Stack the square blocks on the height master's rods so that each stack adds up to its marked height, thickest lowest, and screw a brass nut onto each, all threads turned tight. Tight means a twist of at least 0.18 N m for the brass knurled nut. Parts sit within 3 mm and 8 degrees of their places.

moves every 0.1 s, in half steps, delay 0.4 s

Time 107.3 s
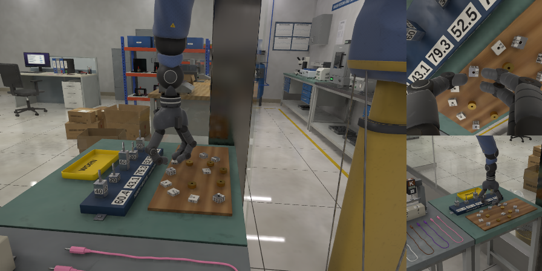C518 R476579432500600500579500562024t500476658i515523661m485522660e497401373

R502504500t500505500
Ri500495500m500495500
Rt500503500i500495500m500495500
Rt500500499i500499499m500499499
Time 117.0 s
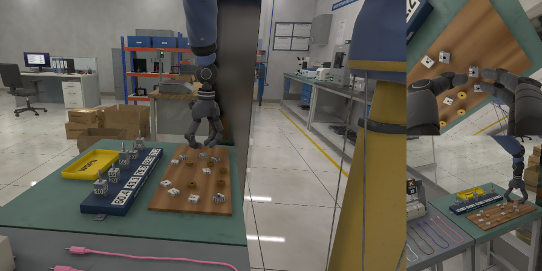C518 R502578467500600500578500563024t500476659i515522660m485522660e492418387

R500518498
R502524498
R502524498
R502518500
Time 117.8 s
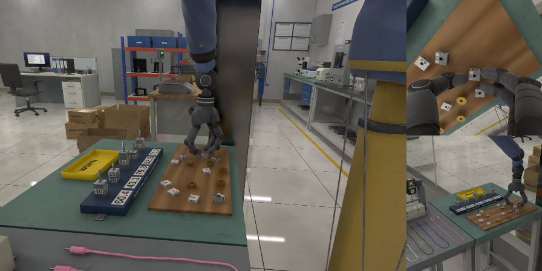C518 R502584466500600500578500563024t500476659i515522660m485522660e492421389

R502498500t500502498i500497498m500497498
Rt500505496i500495497m500495497
Rt500509495i500493497m500494496
hold
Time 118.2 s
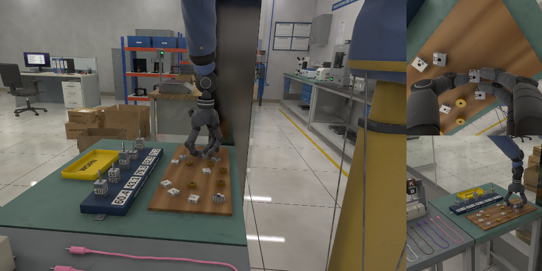C518 R502585467500600500578500563017t500479659i515519661m485519661e492422390

Rt500510495i500492497m500493496
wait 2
R502484500
R494470498500502500500
R471454491500510500500
R443444483500520500500
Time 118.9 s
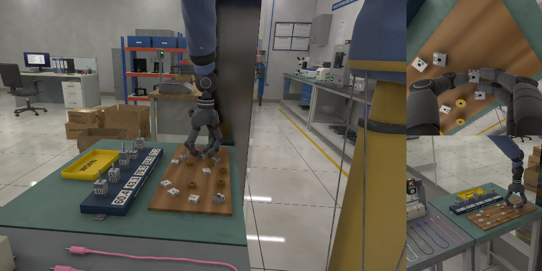C518 R502585467500600500578500563017t500479659i515518660m485518661e492422390

R414442473500530500500
R392446467500538500500
R383452464500540500500
R383458464500540500500
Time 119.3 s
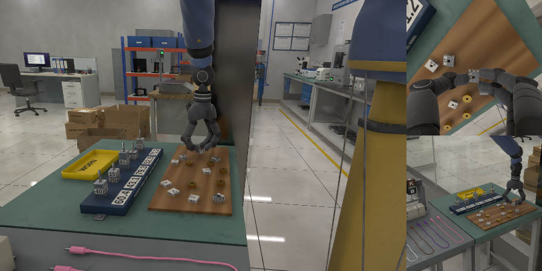C518 R497579465500600500581500558016t500479659i515518660m485518661e492418387

R381464464500540500500
R380470466500540502500
R394476469500536502500
R412484473500532502500
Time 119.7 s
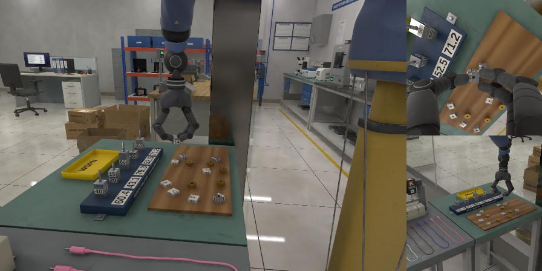C518 R471567458500600500595499530016t500479659i515518660m485518661e495407380

R439494481500522502500
R465502489498512502500
R486502497
R498498500500502502500
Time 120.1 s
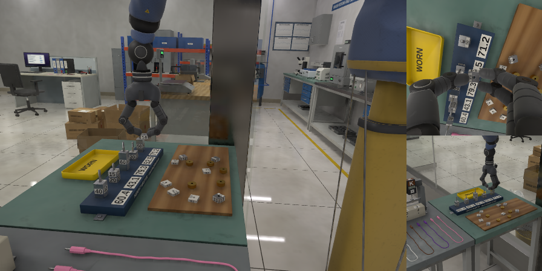C518 R449563452501600501600499506016t500479659i515518660m485518661e495405380

hold
hold
R502500500
R502504502
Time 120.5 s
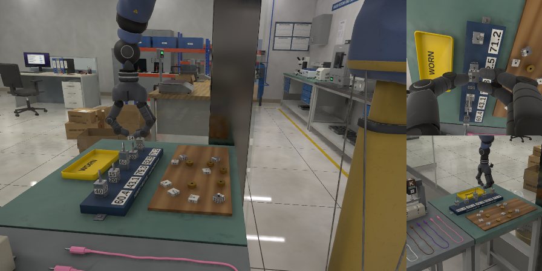C518 R442564449500600500600500498016t500479659i515518660m485518661e494406381

hold
hold
R504496500
hold
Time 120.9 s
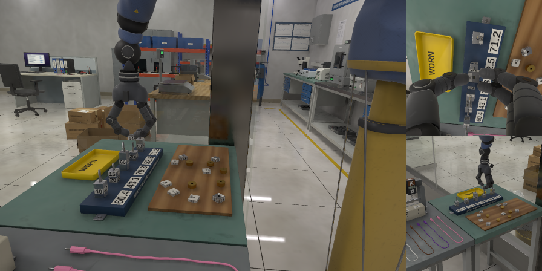C518 R442564449500600500600500497016t500479659i515518660m485518661e494406381

hold
hold
R502500500
R502504500
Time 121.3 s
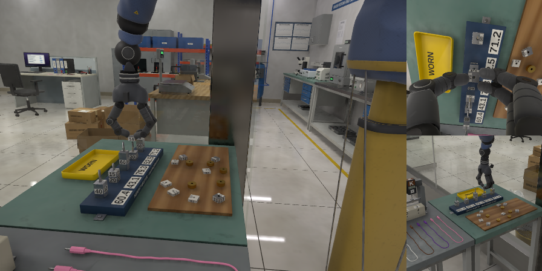C518 R442564450500600500600500497016t500479659i515518660m485518661e494407381

R502504500
R502504500
R502504500
R502504500
hold
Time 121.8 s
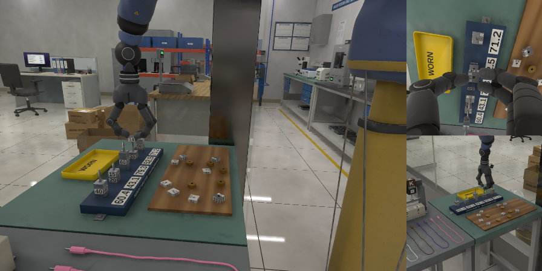C518 R442565450500600500600500497016t500479659i515518660m485518661e494407382

hold
hold
R504508500
R504520500
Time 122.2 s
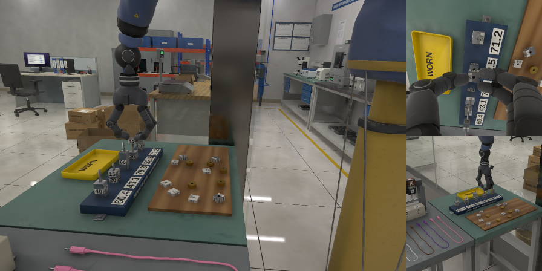C518 R442567450500600500600500497016t500479659i515518660m485518661e494408382

R502528500
R502528500
R502522500
R502512500
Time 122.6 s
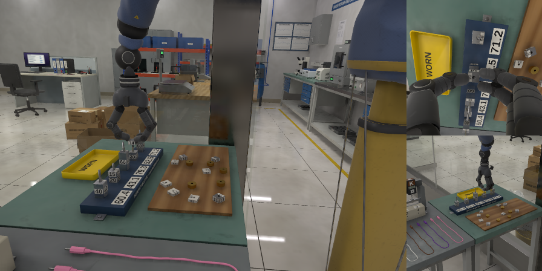C518 R442568450500600500600500497016t500479659i515518660m485518660e494408382

R502502500
hold
hold
Rt500505497i500496498m500496498
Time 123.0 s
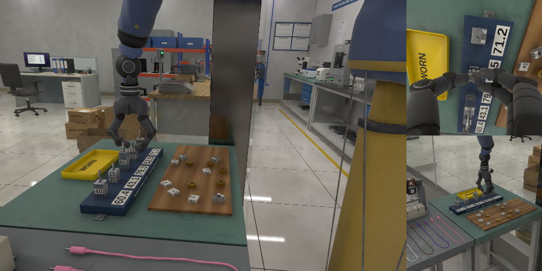C518 R442574450500600500600500497016t500479659i515518660m485518660e493412385

Rt500500501i500499500m500499500
Rt500498500i500502500m500502500
Rt500497500i500503500m500503500
Rt500496500i500504500m500504500
Rt500498500m500504500
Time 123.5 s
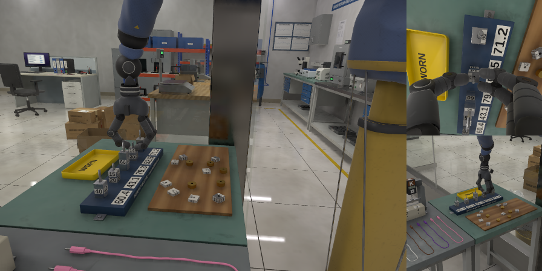C518 R442574450500600500600500497017t500479659i515518660m485518660e493412385

Ri500502500
hold
R502490500
R502480500
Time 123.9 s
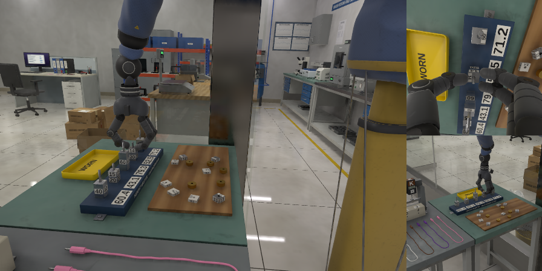C518 R442575450500600500600500497022t500476659i515520660m485520661e493413385

R502464500t500501499
R504448500
R508448495500502500500
R519464488500504500500
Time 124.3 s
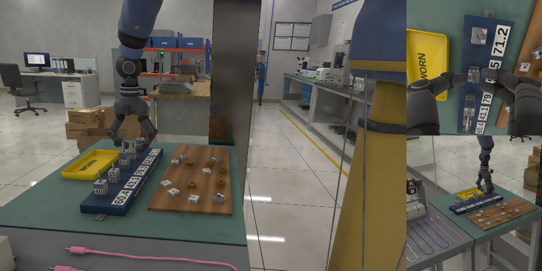C518 R442574450500600500600500497025t500475659i515522660m485523661e493412385

R536482475500510500500
R556494459500518500500
R575502444500524500500
R588508433500528498500e514464471
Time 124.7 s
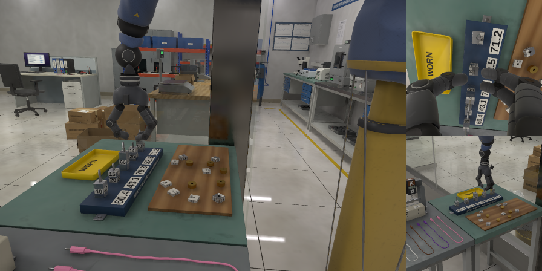C518 R442565449500600500600500497024t500476658i515522660m485523661e494406381

R594510428500530498500
R596514428500530498500
R597516426498530498500
R596516428500530500500
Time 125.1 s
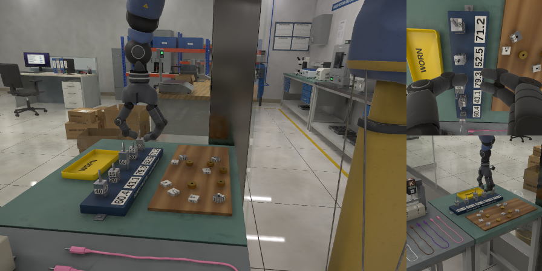C518 R453564441499600500599501485024t500476658i515522660m485523661e497397376

R596518430500530500500
R596520430500530498500
R594522430500528498500
R592522430500528498500e502500494
